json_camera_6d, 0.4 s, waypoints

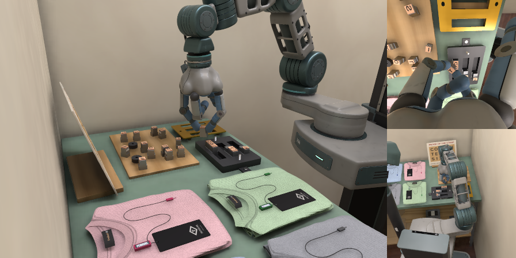R 26 -9 751, 7 91 41, 93 9 -35, 12, tips 0 -16 158, 126 0 136, 0 16 157, 23 0 98. Base. Camera 353, 2 -93 -37
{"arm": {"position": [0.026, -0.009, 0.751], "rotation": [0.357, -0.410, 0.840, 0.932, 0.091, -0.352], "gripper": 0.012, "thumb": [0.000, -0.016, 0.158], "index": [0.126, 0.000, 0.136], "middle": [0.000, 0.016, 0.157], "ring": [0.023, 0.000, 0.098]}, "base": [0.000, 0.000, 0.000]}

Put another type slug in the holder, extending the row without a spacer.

{"arm": {"position": [0.058, 0.011, 0.722], "rotation": [-0.349, -0.370, 0.861, 0.932, -0.232, 0.278], "gripper": 0.000, "thumb": [0.000, -0.013, 0.157], "index": [0.126, 0.000, 0.136], "middle": [0.000, 0.011, 0.155], "ring": [0.023, 0.000, 0.098]}, "base": [0.000, 0.000, 0.000]}
